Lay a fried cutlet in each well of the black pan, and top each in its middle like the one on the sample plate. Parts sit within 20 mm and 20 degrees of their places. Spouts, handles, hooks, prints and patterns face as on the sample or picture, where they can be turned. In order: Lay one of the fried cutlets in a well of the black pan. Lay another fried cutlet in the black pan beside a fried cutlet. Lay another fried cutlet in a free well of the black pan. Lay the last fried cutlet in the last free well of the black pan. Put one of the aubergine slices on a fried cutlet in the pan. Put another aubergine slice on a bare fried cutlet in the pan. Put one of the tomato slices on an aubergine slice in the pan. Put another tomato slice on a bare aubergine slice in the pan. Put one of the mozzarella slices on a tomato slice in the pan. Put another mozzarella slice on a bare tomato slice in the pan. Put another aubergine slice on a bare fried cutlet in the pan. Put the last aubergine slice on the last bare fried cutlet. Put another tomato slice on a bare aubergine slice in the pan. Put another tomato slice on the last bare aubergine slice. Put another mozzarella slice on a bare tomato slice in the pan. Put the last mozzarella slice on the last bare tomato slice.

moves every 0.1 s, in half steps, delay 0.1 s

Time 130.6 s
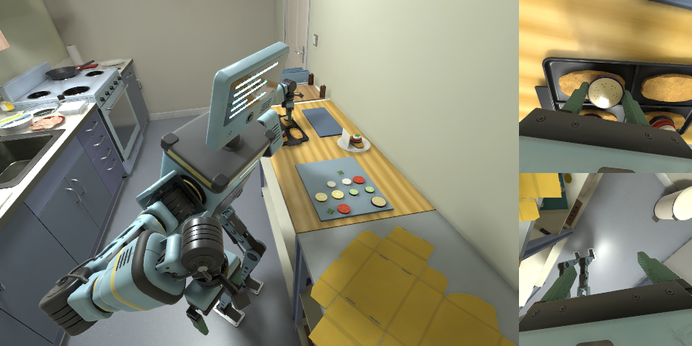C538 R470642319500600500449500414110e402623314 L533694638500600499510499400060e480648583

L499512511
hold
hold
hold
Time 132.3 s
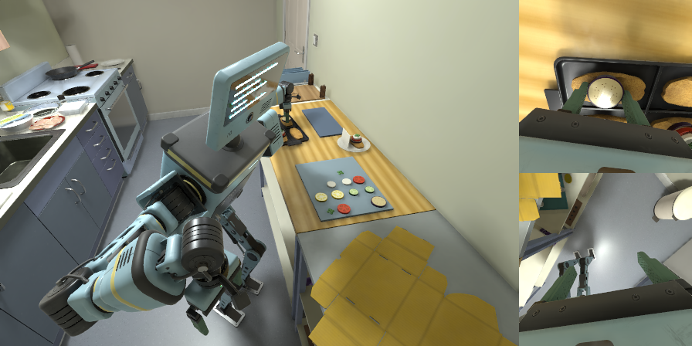C538 R470642319500600500449500414110e402623314 L531699642500600500510500400060e481649583

L500500500
hold
hold
L500498500
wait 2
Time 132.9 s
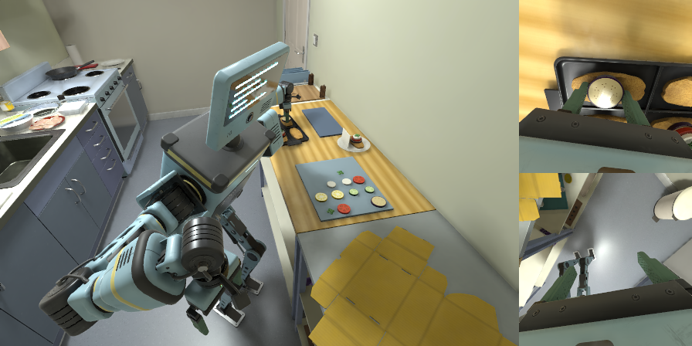C538 R470642319500600500449500414110e402623314 L531698642500600500510500400060e481649583

hold
L500500500500500500515
hold
hold
hold
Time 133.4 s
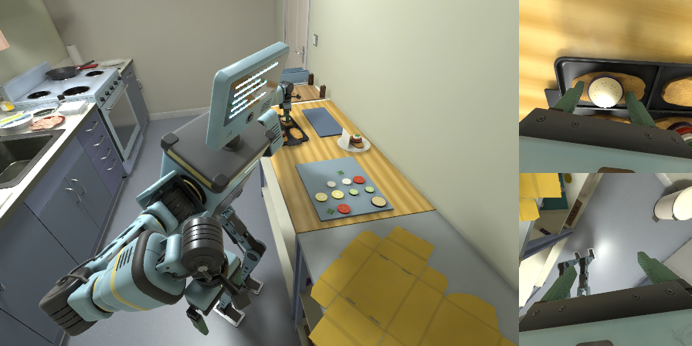C538 R470642319500600500449500414110e402623314 L531698642500600500510500400075e481649583

L500498500
L500496500
L500486500
L501470498
L507452483
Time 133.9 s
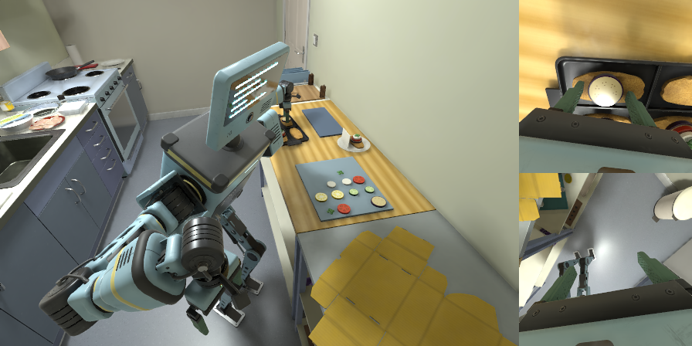C538 R470642319500600500449500414110e402623314 L531697642500600500510500400075e481648583

L520440454
L530446427
L537466409
L542484400
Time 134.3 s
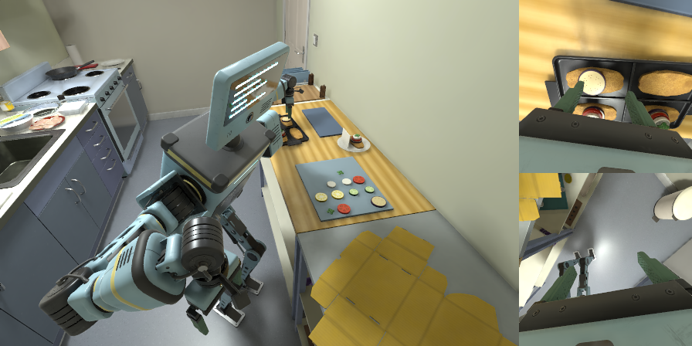C538 R470642319500600500449500414110e402623314 L536685630500600500510500400075e476646583

L545496399
L546502397
L545502395
L545502395
